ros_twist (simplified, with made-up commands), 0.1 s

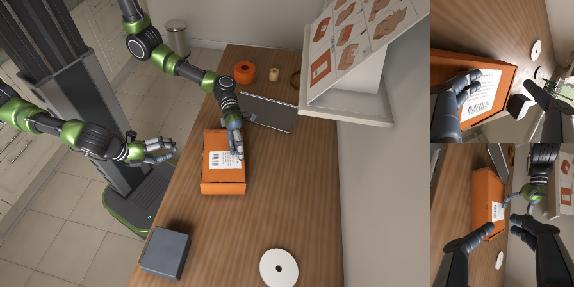R 416 -30 167, 57 73 -37, 25 27 93, 27, tips 0 -22 145, 12 21 147, -12 21 147. L 595 107 120, 47 -48 -74, 51 -53 67, 72, tips 0 46 146, 12 -43 147, -12 -44 146. Base. Camera 812 -321 812, -35 49 -80, 84 54 -4

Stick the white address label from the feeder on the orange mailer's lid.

right_twist: {linear: {x: 0.000, y: 0.000, z: 0.000}, angular: {x: 0.00, y: 0.00, z: 0.00}}
right_gripper: {position: 0.026}
right_thumb: {thumb_x: 0.000, thumb_y: 0.000, thumb_z: 0.000}
right_index: {index_x: 0.000, index_y: 0.000, index_z: 0.000}
right_middle: {middle_x: 0.000, middle_y: 0.000, middle_z: 0.000}
left_twist: {linear: {x: 0.000, y: 0.000, z: 0.000}, angular: {x: 0.00, y: 0.00, z: 0.00}}
left_gripper: {position: 0.086}
left_thumb: {thumb_x: 0.000, thumb_y: 0.000, thumb_z: 0.000}
left_index: {index_x: 0.000, index_y: 0.000, index_z: 0.000}
left_middle: {middle_x: 0.000, middle_y: 0.000, middle_z: 0.000}
cmd_vel: {linear: {x: 0.000, y: 0.000}, angular: {z: 0.00}}
